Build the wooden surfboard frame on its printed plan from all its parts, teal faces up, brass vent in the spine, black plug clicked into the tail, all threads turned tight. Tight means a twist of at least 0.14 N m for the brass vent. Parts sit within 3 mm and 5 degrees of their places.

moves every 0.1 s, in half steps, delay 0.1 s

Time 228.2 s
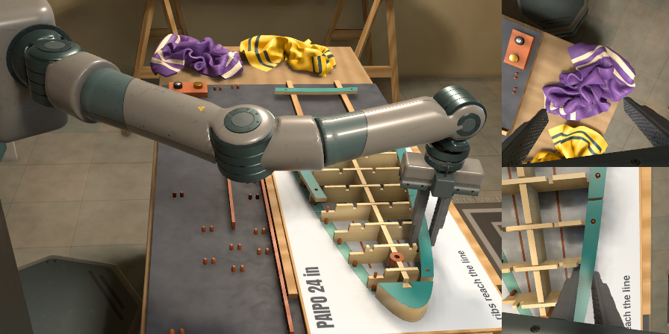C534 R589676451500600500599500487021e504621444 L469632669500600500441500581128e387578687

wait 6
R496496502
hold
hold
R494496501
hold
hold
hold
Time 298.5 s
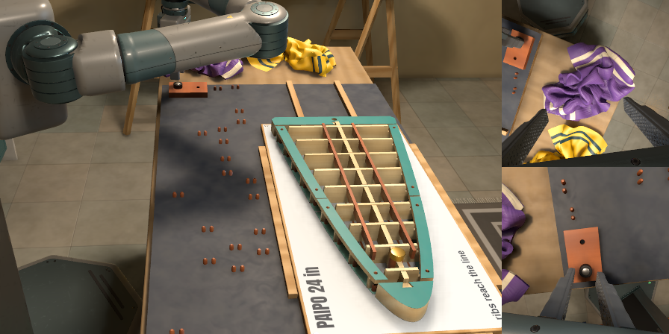C534 R460672608500600500484500401036e513612543 L469632669500600500441500581128e387578688

R500536497
hold
R500510497
R498502499
R498500499500500500464
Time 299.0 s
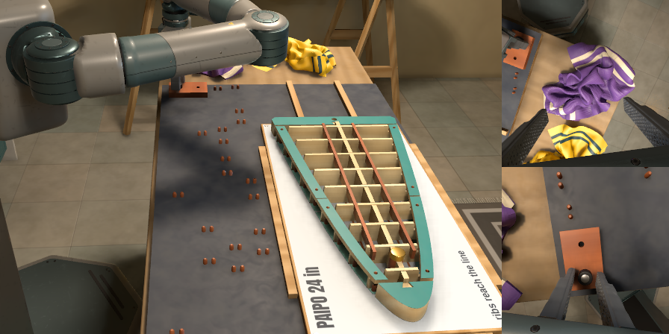C534 R460679608500600500484500401036e513616543 L469632669500600500441500581128e387578688

hold
hold
hold
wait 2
R500484497
R500466497500498500500
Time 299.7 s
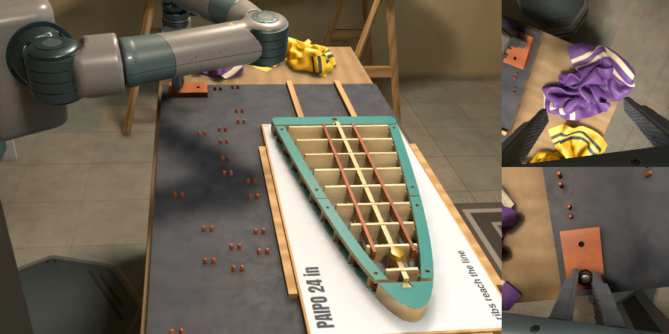C534 R460679608500600500484500401022e513616543 L469632669500600500441500581128e387578688

R501438498
R505416496500500500500
R526404484500508500500
R556408469500518500500
R594434449500528500500
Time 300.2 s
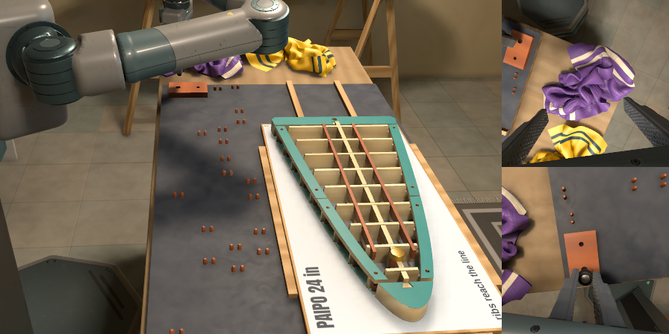C534 R462665607500600500482500402022e513609542 L469632669500600500441500581128e387578688

R622464434500536500500
R638488426500542500500
R642496424500544500500
R643500425498544499500
R643498425498542499500
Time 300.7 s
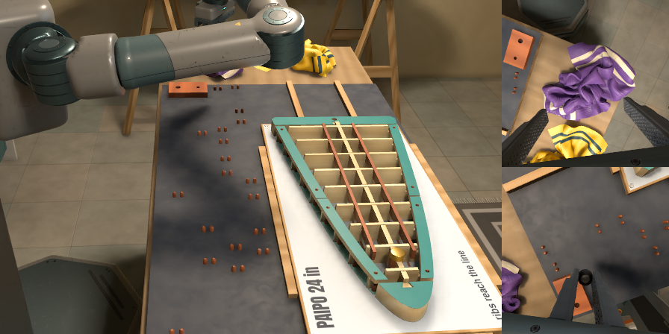C534 R488659594499600501456500410022e519606519 L469632669500600500441500581128e387578688

R642498426500542497500
R643498425500544497500
R642500424500544497500
R643500425498544499500
R642500426498544499500e495500441
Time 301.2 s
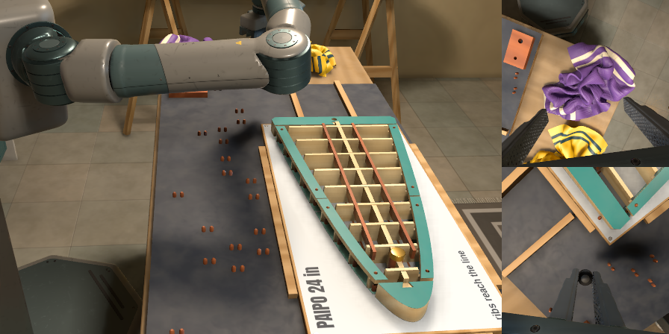C534 R518659578499600500430500428022e521609497 L469632669500600500441500581128e387578688

R642498426500542497500e496502451
R642498426500542497500e494498459
R639500427500542497500
R628510433500540497500
R607522445500534497500
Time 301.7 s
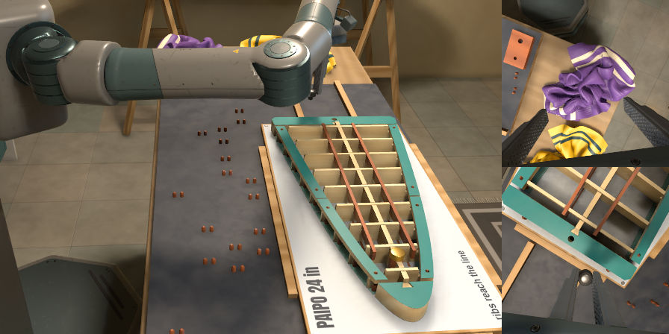C534 R548659563499600500412499453022e519609485 L469632669500600500441500581128e387578688

R570536463500522497500
R538542480
R512532494500504497500
hold
hold
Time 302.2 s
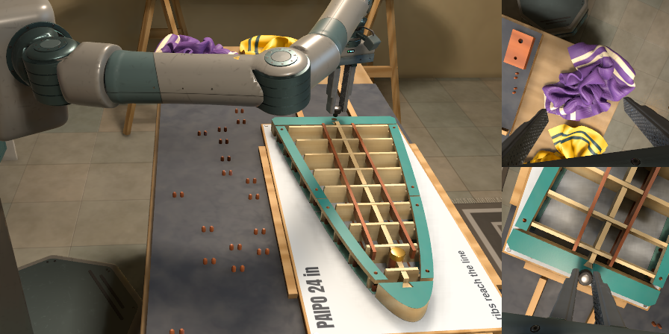C534 R561666557499600500406500465022e519612483 L469632669500600500441500581128e387578688

hold
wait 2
R496498502
R495498504
hold
hold
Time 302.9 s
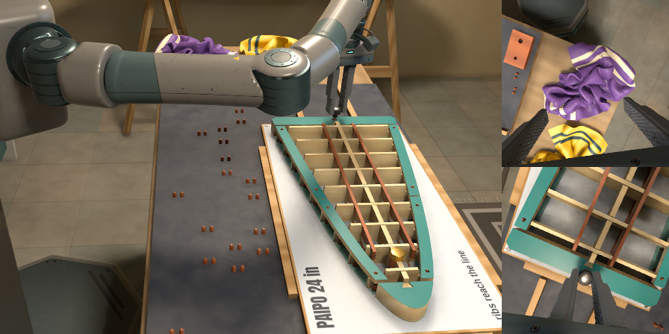C534 R560666557500600500406500465022e519613483 L469632669500600500441500581128e387578688

R496496502
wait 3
R498504499
R498510499
R497514498
R496514499
